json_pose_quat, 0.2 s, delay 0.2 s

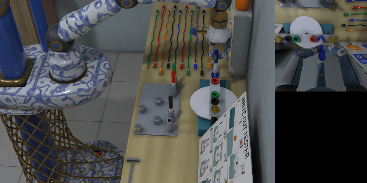R 657 13 225, -2 2 -100, 53 85 1, 10, tips 0 -11 146, 13 7 146, -11 7 145. Base. Camera 544 -1331 1302, -11 72 -68, 99 8 -7
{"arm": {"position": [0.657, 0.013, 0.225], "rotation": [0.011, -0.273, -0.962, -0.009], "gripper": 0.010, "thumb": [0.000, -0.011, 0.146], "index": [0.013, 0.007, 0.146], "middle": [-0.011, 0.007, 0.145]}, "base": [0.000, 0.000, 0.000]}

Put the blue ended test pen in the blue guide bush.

{"arm": {"position": [0.657, 0.013, 0.217], "gripper": 0.000, "thumb": [0.000, 0.004, 0.137], "index": [-0.008, -0.004, 0.132], "middle": [0.009, -0.004, 0.131]}}
